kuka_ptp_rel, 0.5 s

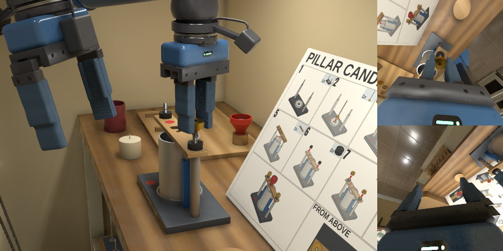R joints 23 -14 139 0 -110 7, 342 -327 1082, 23 -10 -97, 49 87 3, 94. L joints -43 38 59 0 -97 167, 500 -173 1025, 0 0 -100, -83 -56 0, 27. Torso joints 845. Base. Camera 395 -861 1254, 13 94 -32, 99 -14 0

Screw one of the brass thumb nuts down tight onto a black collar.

L: PTP_REL {A1 0.05, A2 0.10, A3 -3.27, A4 0.01, A5 3.15, A6 -0.05}
L: GRIP(0.0)
